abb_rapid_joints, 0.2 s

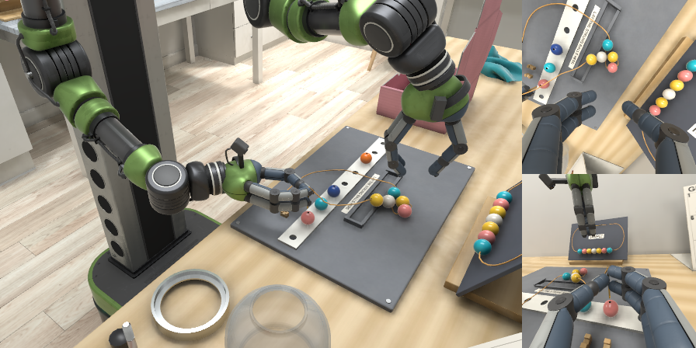R joints 5 -14 87 100 -61 -20, 540 -117 70, 97 26 0, 26 -97 0, 0, tips 0 -8 145, 12 7 147, -12 6 147. L joints -27 39 65 -31 -78 -129, 692 -22 138, 1 0 -100, 90 43 0, 34, tips 0 26 145, 12 -25 147, -12 -25 147. Torso joints 648. Base. Camera 824 -615 523, -49 65 -59, 80 60 0
T_ROB_R: MoveAbsJ [4.6,-14.0,87.0,99.9,-61.1,-19.7], vmax, fine, tool0;
T_ROB_R: g_MoveTo 0.0;
T_ROB_R: Set_thumb [0.0,-8.0,145.2];
T_ROB_R: Set_index [11.5,6.8,146.6];
T_ROB_R: Set_middle [-11.5,6.0,146.8];
T_ROB_L: MoveAbsJ [-26.6,39.4,65.0,-31.1,-78.4,-128.7], vmax, fine, tool0;
T_ROB_L: g_MoveTo 34.3;
T_ROB_L: Set_thumb [0.0,26.4,145.2];
T_ROB_L: Set_index [11.5,-25.0,146.7];
T_ROB_L: Set_middle [-11.5,-25.1,146.5];
Set_torso [647.9];
Set_base [0.0,0.0,0.0];

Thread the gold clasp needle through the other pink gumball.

T_ROB_R: MoveAbsJ [4.6,-13.9,86.8,99.9,-61.0,-19.8], vmax, fine, tool0;
T_ROB_R: Set_thumb [0.0,-0.3,141.9];
T_ROB_R: Set_index [11.5,0.6,144.2];
T_ROB_R: Set_middle [-11.5,-1.4,143.6];
T_ROB_L: MoveAbsJ [-26.6,39.3,65.1,-31.1,-78.4,-128.7], vmax, fine, tool0;
T_ROB_L: Set_index [11.5,-25.1,146.7];
T_ROB_L: Set_middle [-11.5,-24.9,146.8];
Set_base [-0.1,-0.1,0.0];
